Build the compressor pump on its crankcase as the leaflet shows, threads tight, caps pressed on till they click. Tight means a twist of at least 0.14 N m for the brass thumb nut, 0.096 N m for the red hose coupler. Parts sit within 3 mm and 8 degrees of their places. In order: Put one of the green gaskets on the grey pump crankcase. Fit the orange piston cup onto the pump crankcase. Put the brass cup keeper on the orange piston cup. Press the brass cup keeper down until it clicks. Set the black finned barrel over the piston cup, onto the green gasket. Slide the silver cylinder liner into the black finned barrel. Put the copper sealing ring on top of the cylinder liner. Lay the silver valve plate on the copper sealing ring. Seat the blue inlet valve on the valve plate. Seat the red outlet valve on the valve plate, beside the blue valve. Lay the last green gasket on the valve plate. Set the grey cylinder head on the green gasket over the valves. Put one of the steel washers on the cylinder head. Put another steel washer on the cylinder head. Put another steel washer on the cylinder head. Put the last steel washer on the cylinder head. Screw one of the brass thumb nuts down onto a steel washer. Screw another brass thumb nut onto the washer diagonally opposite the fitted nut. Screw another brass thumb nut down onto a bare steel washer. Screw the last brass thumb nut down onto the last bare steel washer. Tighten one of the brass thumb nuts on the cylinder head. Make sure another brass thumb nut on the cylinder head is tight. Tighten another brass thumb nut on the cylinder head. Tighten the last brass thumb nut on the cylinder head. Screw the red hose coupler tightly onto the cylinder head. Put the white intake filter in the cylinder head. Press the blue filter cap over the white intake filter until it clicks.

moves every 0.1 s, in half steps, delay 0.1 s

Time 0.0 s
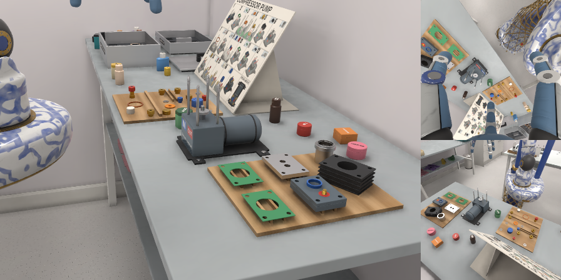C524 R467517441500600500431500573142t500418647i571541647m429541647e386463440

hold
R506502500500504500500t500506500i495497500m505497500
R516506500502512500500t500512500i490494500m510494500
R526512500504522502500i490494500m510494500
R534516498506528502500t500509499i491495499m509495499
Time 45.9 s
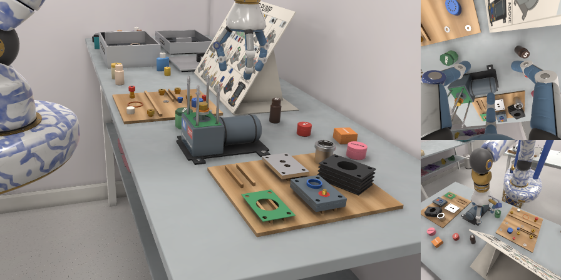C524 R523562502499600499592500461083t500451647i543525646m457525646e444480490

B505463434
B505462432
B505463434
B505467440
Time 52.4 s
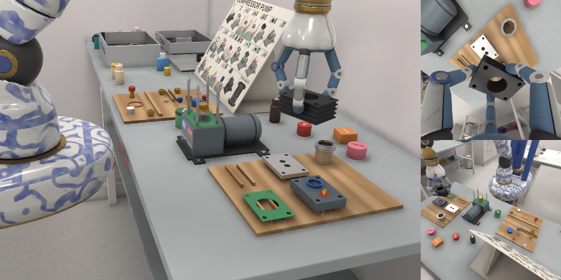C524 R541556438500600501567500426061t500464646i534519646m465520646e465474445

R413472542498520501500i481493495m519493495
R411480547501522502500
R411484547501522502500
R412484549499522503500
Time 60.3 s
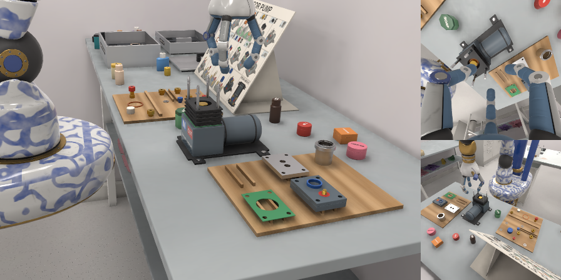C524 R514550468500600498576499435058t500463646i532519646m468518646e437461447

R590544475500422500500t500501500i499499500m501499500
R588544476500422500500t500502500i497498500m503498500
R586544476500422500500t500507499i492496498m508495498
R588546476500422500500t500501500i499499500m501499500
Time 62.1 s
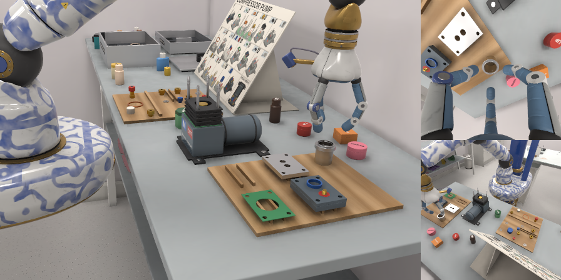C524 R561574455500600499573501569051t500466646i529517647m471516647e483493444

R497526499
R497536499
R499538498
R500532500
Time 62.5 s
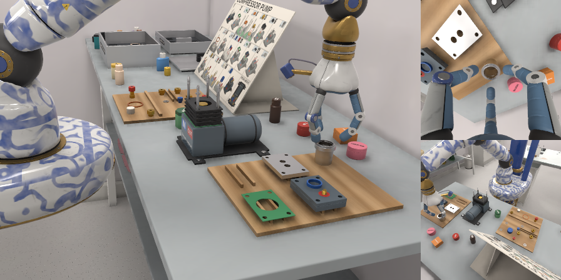C524 R561581454499600499573501569051t500466646i529517647m471516647e484494444

R500524500
R500514500
hold
hold
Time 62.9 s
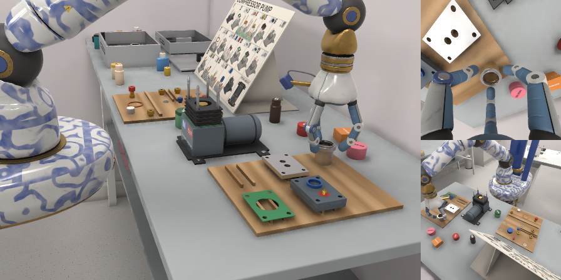C524 R561585454500600499573501569051t500466646i529517647m471516647e485495444

hold
Rt500505500i495497500m505498500
hold
Rm505497500
Rt500505500i495497500m504497500
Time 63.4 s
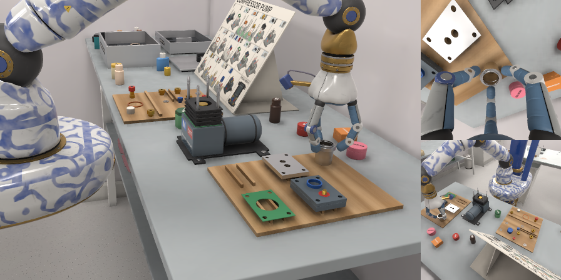C524 R561585454500600499573501569043t500471646i525514647m475515647e485495444

Rt500505500i495497500m504497500
Rm501500500
Rt500503499i495497498m506497498
Rt500509496i487493494m514492494
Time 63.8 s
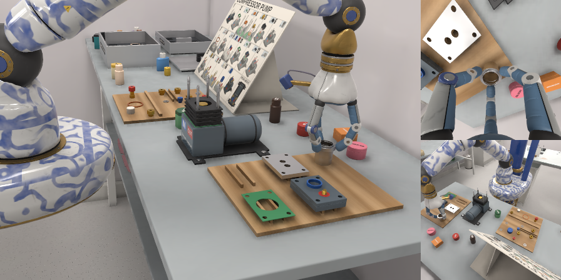C524 R561585454500600499573501569038t500473647i523513648m476514647e485495444

Rt500515493i480488489m521488489
Rt500516493i480488489m522488489
hold
Rm521489490
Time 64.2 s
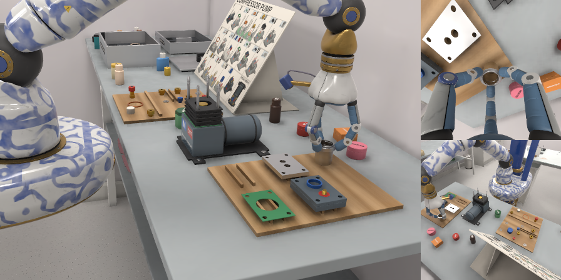C524 R561585454500600499573501569035t500474646i522513646m477513646e485495444

hold
hold
R500480500
R496458500
R478440505502498499500
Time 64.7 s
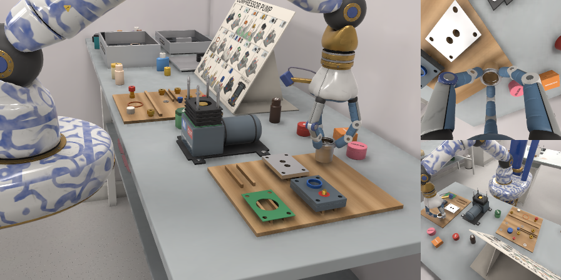C524 R561584454499600499573501569035t500474646i522512646m478513646e485495444

R458430510500496500500
R439432515500496500500
R423442520500494500500
R417446520500494500500
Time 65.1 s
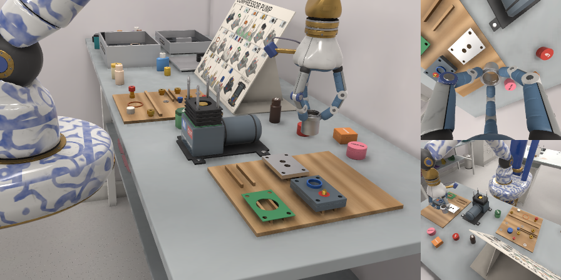C524 R550568457501600500571500571035t500474646i522512646m478513646e475483444

R417444520501494502500
R417444520499494503500
R415446521499494503500
R415444521501494502500
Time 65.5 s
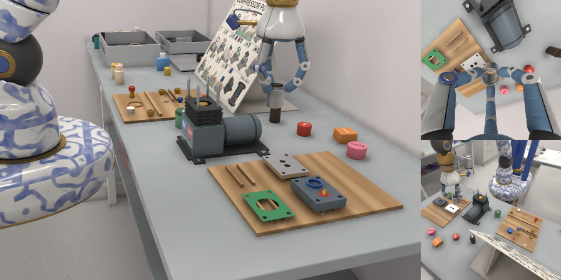C524 R532556461501600500567500574035t500474646i522512646m478513646e458470444

R417444520501492502500
R417446520499492503500
R415450521499494503500
R411472523501494502500t500506499i492496497m508495497
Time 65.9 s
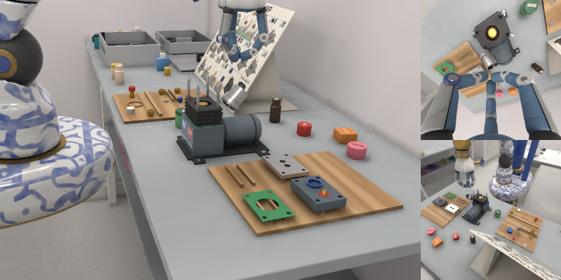C524 R516546465501600500564500577006t500486641i508504640m492505640e440462442

R417496520501494502500t500490506i510507508m490506508
R450506512t500493506i507506508m493505508
Rt500496505i505505507m495504506
Rt500503502i500501503m500500502
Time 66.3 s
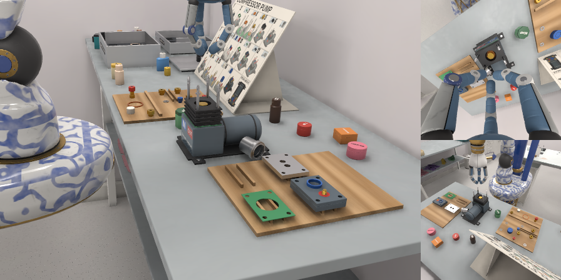C524 R499543469501600500561499579013t500483645i512506644m489506644e426459440

Rt500507501i497498501m504498501
R500500500500500500500t500507500i495497500m504497500
R500500500t500506500i495497500m505497500
Rt500506500i495497500m505497500
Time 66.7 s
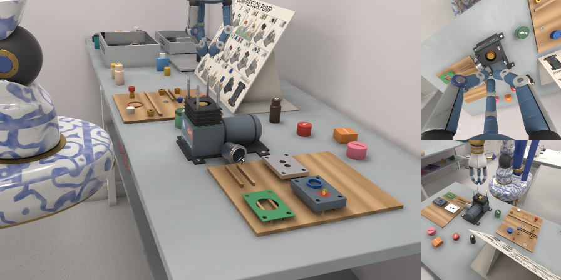C524 R499543469500600500561500579006t500489647i510506647m491505647e426459440

Rt500506500i495497500m505497500
Rt500504498i495497497m505497497
Rt500508496i489494494m511494494
Rt500506497i493496496m507496496
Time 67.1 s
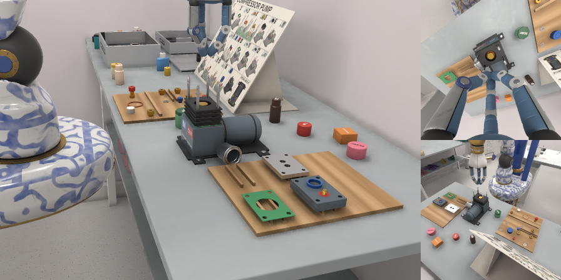C524 R499543469500600500561500579000t500493647i507504647m494504647e426459440

hold
Rt500505498
hold
hold
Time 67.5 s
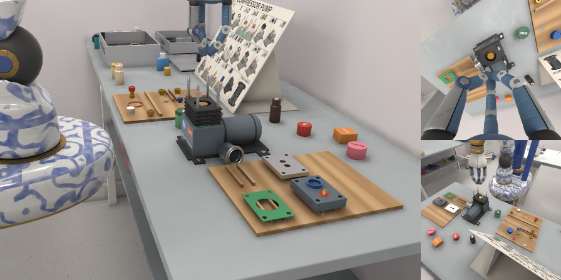C524 R499543469500600500561500579000t500493647i507504647m494504647e426459440

hold
R504502494500520500500t500503498i495497497m504497497
R508504490500544500500t500492500i505503500m494503500
R513506485500566500500t500478500i519511500m481511500
R516508482500582500500t500475500i524514500m475515500
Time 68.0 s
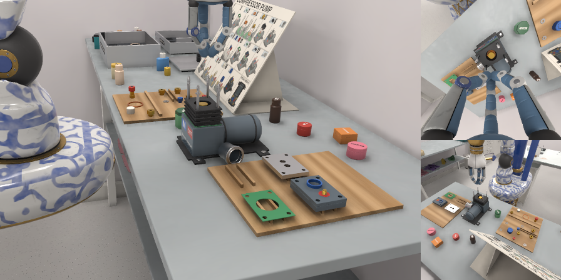C524 R500543468500600500569500572000t500493647i507504647m494504647e426459440

R519510478502592499500t500477500i521512500
R518510476502598499500t500488499m488507499
R518508476500600500500
R519508478499598498500
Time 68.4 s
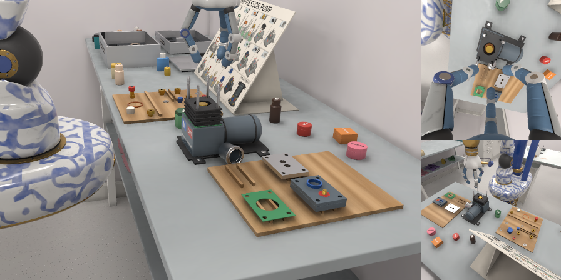C524 R504546463500600500600500506054t500465647i530517647m470518647e429459440

R519512478501598497500
R517512479502598499500
R515514480502600499500
R514516483499600498500
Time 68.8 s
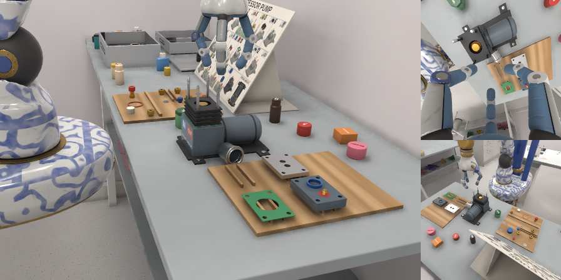C524 R508548458500600500577499436057t500464646i531518647m469518646e433460440

R512516483499598498500
R514522483501596497500
R519546478502584499500
R520572476502568499500
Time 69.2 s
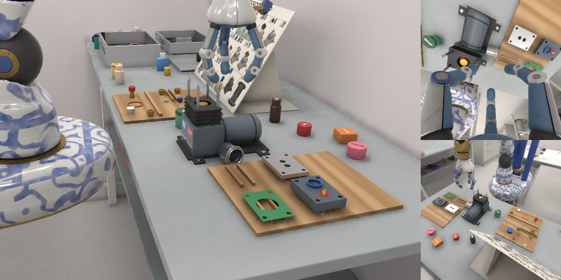C524 R511552454501600499511499401057t500464646i531518647m469518646e436461441

R517586479499554498500
R511584486499544498500
R506566493499534498500
R502546495499522498500
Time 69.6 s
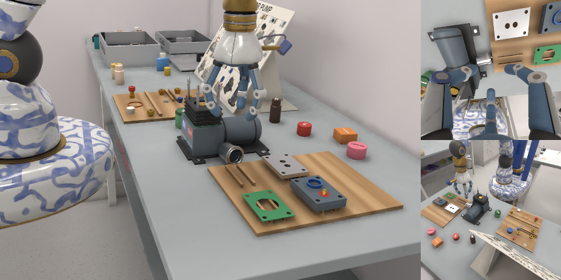C524 R515570450501600499467499406057t500464646i531518647m469518646e446464443

R501522497501510497500
R500506500
R500500500500500500500
hold
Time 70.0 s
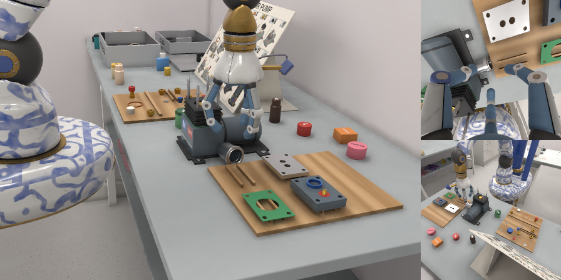C524 R515576449501600499457499410057t500464646i531518647m469518646e449465444

R501502502
R502520504500502500500
R502540505
R504548505499502498500
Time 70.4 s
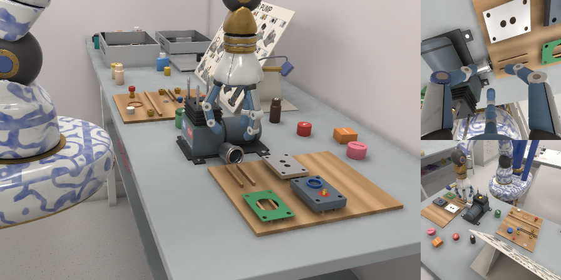C524 R516578450501600499456499410057t500464646i531518647m469518646e450466445

R502548504
R501546502
R500540500
R500522500
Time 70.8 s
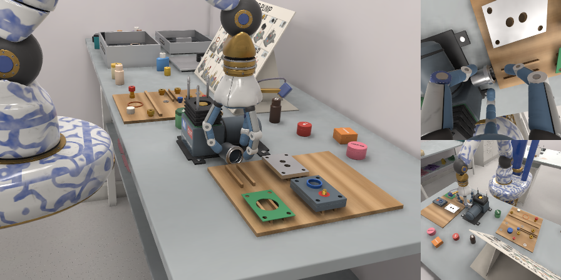C524 R516589451502600498456499410057t500464646i531518647m469518646e457470447

R500504500500500500500
hold
hold
Rt500502500i497498499m502499500
Rt500508500i492495499m507496500
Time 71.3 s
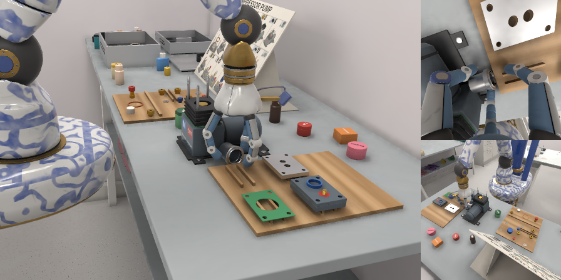C524 R516592451501600498456499410057t500464646i531518647m469518646e458471447

Rt500512500i489494499m510494500
Rt500512500i490494500m510494500
Rt500501499i498499499m502498499
Rt500503497i495497497m507496496
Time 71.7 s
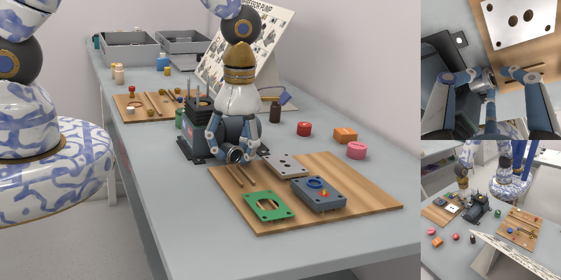C524 R516591451501600498456499410039t500473647i522513646m475515647e458471447

Rt500508495i490494494m512492493
Rt500511495i488493494m514492493
Rt500512496i490494495m513491494
Rm511489495
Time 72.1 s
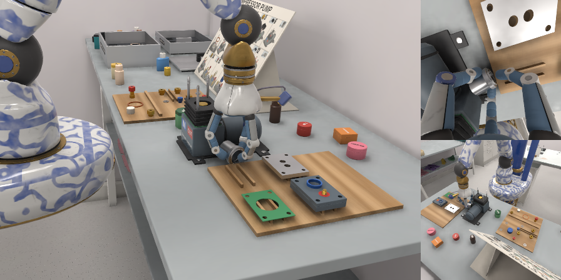C524 R516592451501600498456499410029t500473645i514508642m479515644e458471447

Rt500514495i495497498m512487494
Ri497498499m512486494
Rt500514495
hold
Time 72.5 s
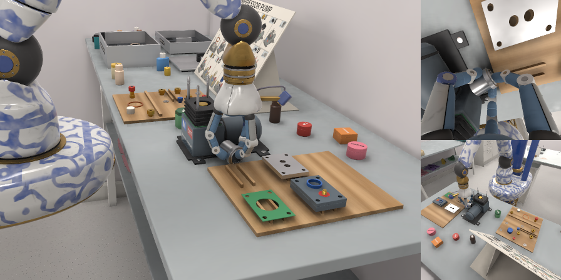C524 R516591451501600498456499410024t500475645i508505639m480515645e458471447

R501490497m513485493
R501478497
R504466494m512483492
R509460491t500509497i503502502m505486496
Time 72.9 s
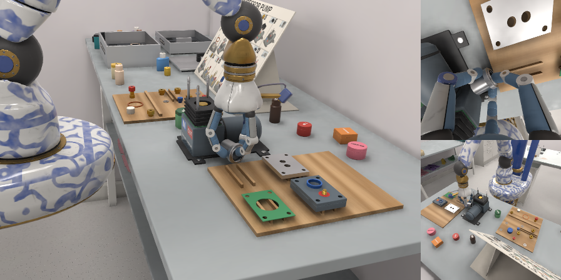C524 R516590451501600498456499410023t500475645i508504639m480516645e457470447

R514448487t500507498i506504504m503487497
R517438484t500509497i503502502m505486496
R515446484t500511496i499500500m508485494
R513460490t500513495i496497497m512485493
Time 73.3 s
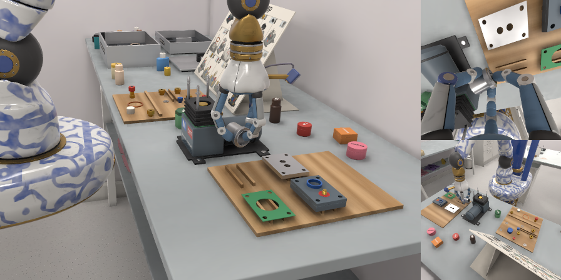C524 R519578448502600498456499410028t500474646i511507642m478514646e452467445

R506478495t500514495i494497497m514484492
hold
Rt500514494i498499499
hold
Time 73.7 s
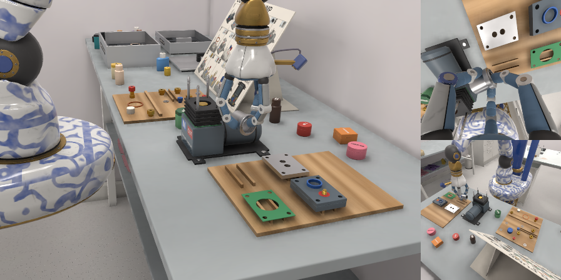C524 R521573446501600498456499410024t500474646i507504639m478514646e451466444

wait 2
R500500500
Rm512482492
R500500500
hold
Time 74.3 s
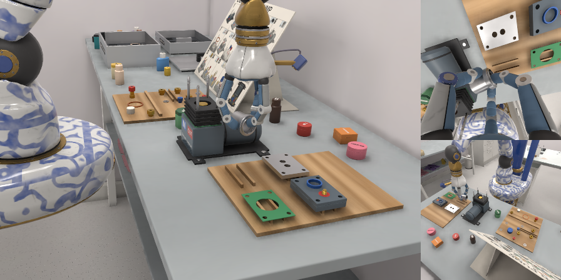C524 R521573446501600498456499410023t500475646i507504639m478514646e451466444

hold
R509496500499490494500
R521494502500480485500
R529492500499470478500
R535492500497464475500
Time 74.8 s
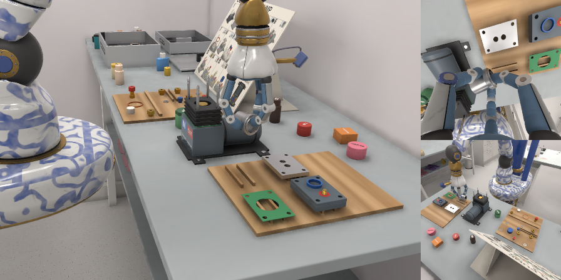C524 R523572447507600498463501407023t500475646i507504639m478514646e450466444

R538492500496462471500
R540492501493462470500
R539492500491462471500
R538492500489464470500
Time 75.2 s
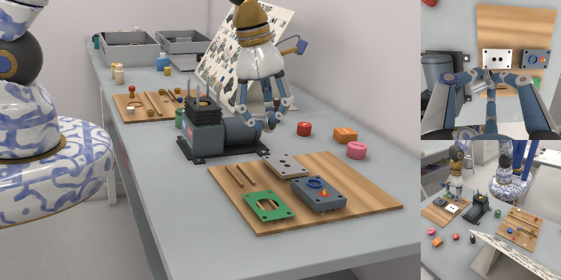C524 R531571447525597500487503401023t500475646i506504639m478514646e448465442

R538492500486464469500
R538492502484464470500
R540492501484466470500
R538492500482468471500
